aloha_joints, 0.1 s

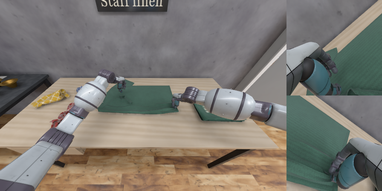R joints 89 57 -88 106 -139 57 -117, 729 -267 831, -4 0 -100, 100 0 -4, 0, tips 21 53 151, 31 67 154, 6 68 154. L joints 64 27 -31 85 34 -69 11, 884 194 891, 6 -2 -100, -96 26 -7, 30, tips 21 -33 154, 30 -83 155, 6 -83 154. Torso joints 483. Base. Head 0 43. Camera 197 0 1451, 73 0 -68, 0 -100 0
[1.120, 0.470, -0.537, 1.475, 0.601, -1.207, 0.192, 0.25, 0.021, -0.033, 0.154, 0.030, -0.083, 0.155, 0.006, -0.083, 0.154, 1.553, 0.999, -1.539, 1.844, -2.426, 0.990, -2.036, 0.00, 0.021, 0.053, 0.151, 0.031, 0.067, 0.154, 0.006, 0.068, 0.154, 0.483, 0.000, 0.000, 0.000, 0.000, 0.750]

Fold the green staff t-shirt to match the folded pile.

[1.119, 0.470, -0.537, 1.474, 0.601, -1.205, 0.192, 0.26, 0.022, -0.032, 0.154, 0.030, -0.083, 0.155, 0.006, -0.083, 0.155, 1.552, 0.994, -1.541, 1.835, -2.454, 0.974, -2.022, 0.22, 0.022, 0.032, 0.153, 0.029, 0.082, 0.154, 0.006, 0.082, 0.154, 0.483, 0.000, 0.000, 0.000, 0.000, 0.749]
